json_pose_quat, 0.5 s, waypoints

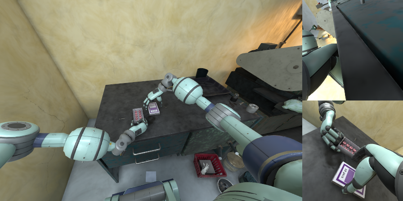R 616 -137 728, 0 0 -100, 0 100 0, 84, tips 16 -3 124, 24 96 126, 7 97 125, -10 40 66. L 548 -27 688, 96 0 -27, 0 100 0, 39, tips 14 -10 125, 15 -82 125, 6 -45 63, -10 -43 56. Camera 130 -17 1201, 75 -16 -64, -20 -98 0
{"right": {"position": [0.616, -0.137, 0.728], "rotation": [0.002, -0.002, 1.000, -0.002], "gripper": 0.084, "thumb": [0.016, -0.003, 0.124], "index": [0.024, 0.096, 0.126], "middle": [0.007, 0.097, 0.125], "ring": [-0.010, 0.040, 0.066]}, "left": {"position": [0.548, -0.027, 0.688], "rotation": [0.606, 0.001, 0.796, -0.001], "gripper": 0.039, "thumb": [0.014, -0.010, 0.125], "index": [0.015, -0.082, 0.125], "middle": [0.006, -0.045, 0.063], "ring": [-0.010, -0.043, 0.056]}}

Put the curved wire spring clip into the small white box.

{"right": {"position": [0.616, -0.137, 0.732], "rotation": [0.001, -0.001, 1.000, -0.002], "gripper": 0.082, "thumb": [0.015, -0.005, 0.124], "index": [0.021, 0.099, 0.126], "middle": [0.005, 0.081, 0.122], "ring": [-0.010, 0.041, 0.066]}, "left": {"position": [0.549, -0.027, 0.687], "rotation": [0.605, 0.001, 0.796, -0.001], "gripper": 0.024, "thumb": [0.017, -0.039, 0.119], "index": [0.017, -0.053, 0.120], "ring": [-0.010, -0.043, 0.055]}}
